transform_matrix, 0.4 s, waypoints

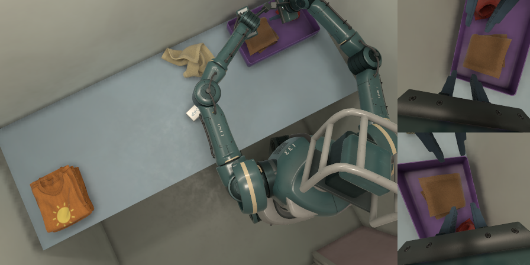R 678 -109 941, 32 28 -90, 92 15 37, 32. L 658 9 943, 41 -20 -89, -91 -20 -37, 32. Base. Camera 129 351 2061, 13 -4 -99, -25 -97 0
right matrix: -0.244 0.915 0.320 0.678 0.947 0.155 0.280 -0.109 0.207 0.372 -0.905 0.941; gripper: 0.032
left matrix: 0.101 -0.908 0.407 0.658 -0.960 -0.197 -0.200 0.009 0.262 -0.370 -0.891 0.943; gripper: 0.032
base: 0.000 0.000 0.000

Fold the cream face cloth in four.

right matrix: 0.186 0.908 0.376 0.633 0.926 -0.289 0.241 -0.049 0.328 0.304 -0.895 0.938
left matrix: 0.123 -0.934 0.335 0.635 -0.958 -0.200 -0.207 0.087 0.261 -0.295 -0.919 0.940
